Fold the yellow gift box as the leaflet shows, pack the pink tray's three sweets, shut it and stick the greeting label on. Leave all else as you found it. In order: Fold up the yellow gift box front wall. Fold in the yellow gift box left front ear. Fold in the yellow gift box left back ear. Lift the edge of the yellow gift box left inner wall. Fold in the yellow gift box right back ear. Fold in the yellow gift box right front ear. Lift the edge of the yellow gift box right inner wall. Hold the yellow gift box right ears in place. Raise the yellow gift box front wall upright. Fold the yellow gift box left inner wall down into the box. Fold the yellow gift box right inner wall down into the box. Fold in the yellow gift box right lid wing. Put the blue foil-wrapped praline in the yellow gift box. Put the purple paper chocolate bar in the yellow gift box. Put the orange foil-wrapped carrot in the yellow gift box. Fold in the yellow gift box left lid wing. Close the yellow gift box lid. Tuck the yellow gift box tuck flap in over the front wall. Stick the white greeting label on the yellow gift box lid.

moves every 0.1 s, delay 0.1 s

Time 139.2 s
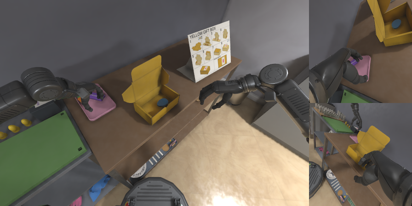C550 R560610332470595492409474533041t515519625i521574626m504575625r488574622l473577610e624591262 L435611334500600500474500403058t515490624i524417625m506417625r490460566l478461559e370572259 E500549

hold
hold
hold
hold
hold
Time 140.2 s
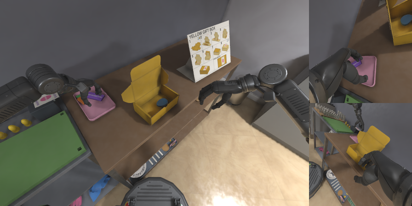C550 R559610332470595492409474532041t515519625i521574626m504575625r488574622l473577610e624591262 L427616346500600500475500403058t515490624i524417625m506417625r490460566l478461559e371574261 E500549

L475516542
L475516542
L475516542501499500500
L474516542
L476515539
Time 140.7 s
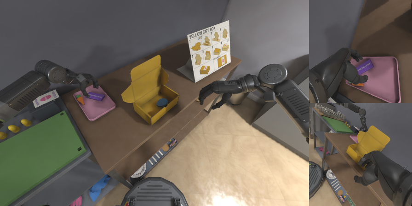C550 R559610332470595492409474533041t515519625i521574626m504575625r488574622l473577610e624591262 L414624367500600500475500403058t515490624i524417625m506417625r490460566l478461559e377579271 E500549

L485509525
L494503510
hold
hold
hold
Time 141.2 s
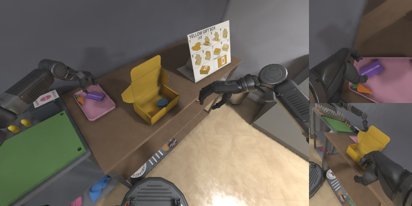C551 R559610332470595492409474533041t515519625i521574626m504575625r488574622l473577610e624591262 L409628376500600500476500403058t515490624i524417625m506417625r490460566l478461559e383581277 E500549

hold
L501515498500502500500
L501530496500504500500
L501534495499504500500e503509498
L500524497500502500500
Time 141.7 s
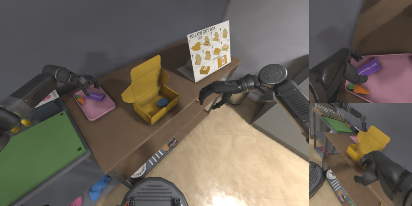C551 R559611332470595492409474533041t515519625i521574626m504575625r488574622l473577610e624591262 L409636375500600500472500404058t515490624i524417625m506417625r490460566l478461559e383584277 E500549

L500517499
L500515499
L500509499
hold
hold
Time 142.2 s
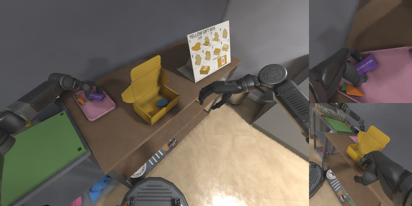C550 R559611332470595492409474533041t515519625i521574626m504575625r488574622l473577610e624591262 L409644375500600500472500404058t515490624i524417625m506417625r490460566l478461559e385587277 E500549

hold
L500499499
Lt500494500i500505500m500505500
hold
Li500505500m500505500
Lt500496500i500505500m500505500
Lt500496500i500505500m500505500
